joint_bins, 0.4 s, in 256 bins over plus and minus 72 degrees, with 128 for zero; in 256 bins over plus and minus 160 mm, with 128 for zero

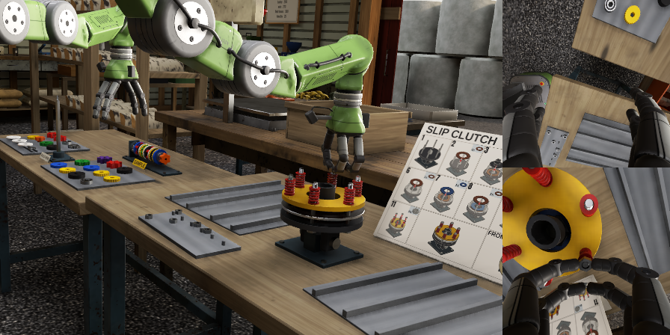R joints 14 39 16 46 136 126 76, 640 -333 979, 0 1 -100, 71 71 1, 13, tips 18 -15 130, 18 14 130, -18 8 128, -18 -9 129. L joints 15 37 40 23 136 125 -60, 645 348 1035, 0 0 -100, 100 -3 0, 126, tips 19 74 147, 18 -74 147, -18 -74 146, -18 74 147. Torso joints 818. Base. Camera -482 -799 1250, 83 52 -22, 54 -84 6

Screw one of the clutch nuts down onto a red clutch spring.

129 123 125 142 122 137 211 0 128 128 128 128 128 128 128 128 128 128 128 128 128 128 128 128 128 128 128 255 128 128 128 128 128 128 128 128 128 128 128 128 128 128 128 128
